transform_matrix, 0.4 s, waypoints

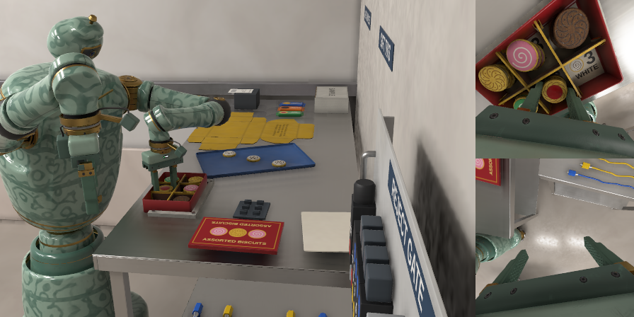R 641 -437 269, 0 1 -100, 71 -70 -1, 110. L 398 63 34, 0 1 -100, -42 -91 -1, 46. Base. Camera 1315 -1041 651, -48 80 -35, 86 50 -3
right matrix: 0.701 0.714 0.000 0.641 0.713 -0.701 0.008 -0.437 0.006 -0.006 -1.000 0.269; gripper: 0.110
left matrix: 0.909 -0.417 0.002 0.398 -0.417 -0.909 0.005 0.063 0.000 -0.005 -1.000 0.034; gripper: 0.046
base: 0.000 0.000 0.000

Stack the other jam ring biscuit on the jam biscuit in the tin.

right matrix: 0.701 0.713 0.000 0.641 0.713 -0.701 0.008 -0.437 0.006 -0.006 -1.000 0.269
left matrix: 0.911 -0.412 0.001 0.398 -0.412 -0.911 0.005 0.063 -0.001 -0.005 -1.000 0.034; gripper: 0.051
